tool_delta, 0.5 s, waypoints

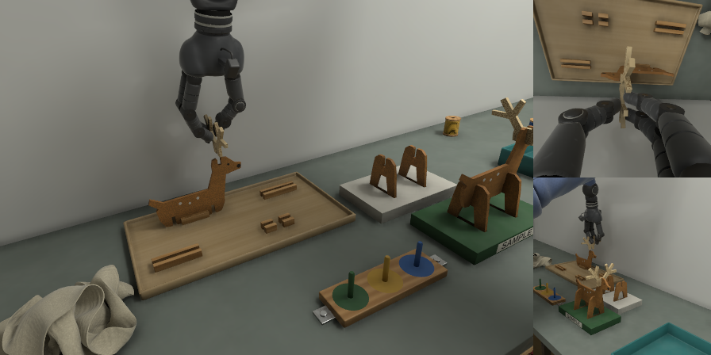R -121 216 640, -18 97 14, -88 -9 -46, 0, tips 0 -11 176, 15 11 178, -15 11 178. Base. Camera 392, -3 46 89, 100 7 0

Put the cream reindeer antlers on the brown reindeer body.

R502498508496500500500t500518492i500485493m500485493 B500500500
